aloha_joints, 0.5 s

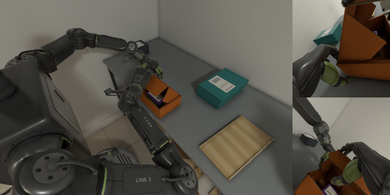R joints 52 28 -73 128 -5 -59 63, 446 71 984, 55 42 -72, 58 43 69, 81, tips 15 1 125, 26 97 125, 6 96 125, -10 40 66, -22 39 60. L joints 84 46 -101 81 136 -34 -51, 554 128 877, 0 -32 -95, -51 81 -27, 58, tips 15 -11 124, 22 -84 126, 6 -83 126, -10 -40 66, -22 -39 60. Torso joints 386. Base. Camera 183 -376 1428, 34 56 -75, 81 -58 -7
[1.462, 0.796, -1.767, 1.416, 2.369, -0.597, -0.882, 0.60, 0.015, -0.011, 0.124, 0.022, -0.084, 0.126, 0.006, -0.083, 0.126, -0.010, -0.040, 0.066, -0.022, -0.039, 0.060, 0.913, 0.485, -1.266, 2.238, -0.093, -1.036, 1.107, 0.84, 0.015, 0.001, 0.125, 0.026, 0.097, 0.125, 0.006, 0.096, 0.125, -0.010, 0.040, 0.066, -0.022, 0.039, 0.060, 0.386, 0.000, 0.000, 0.000]

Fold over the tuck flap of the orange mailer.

[1.458, 0.792, -1.764, 1.410, 2.373, -0.604, -0.887, 0.59, 0.015, -0.011, 0.124, 0.024, -0.080, 0.125, 0.006, -0.082, 0.126, -0.010, -0.040, 0.066, -0.021, -0.039, 0.059, 0.970, 0.462, -1.271, 2.161, 0.047, -1.052, 1.069, 0.71, 0.016, 0.011, 0.126, 0.023, 0.089, 0.126, 0.007, 0.091, 0.125, -0.010, 0.040, 0.064, -0.021, 0.039, 0.058, 0.385, 0.000, 0.000, 0.000]
